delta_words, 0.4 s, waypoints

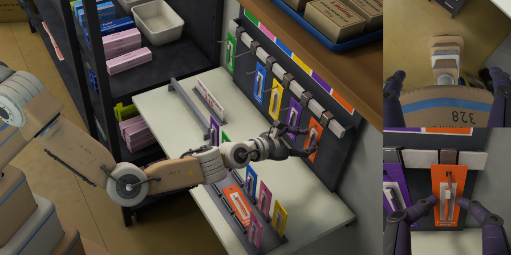R 317 903 807, 88 20 42, 43 0 -90, 28, tips 0 -22 146, 0 22 147. L -471 687 1048, 0 100 0, 89 0 -45, 126, tips 0 75 146, 0 -74 147. Base. Camera 1124, 1 73 68, 100 -1 0

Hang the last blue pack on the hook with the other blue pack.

R left 134 down 40 near 54 tipaway 1 ccw 2 tipright 1 close 1t500500500i500500500 L right 0 B500500500
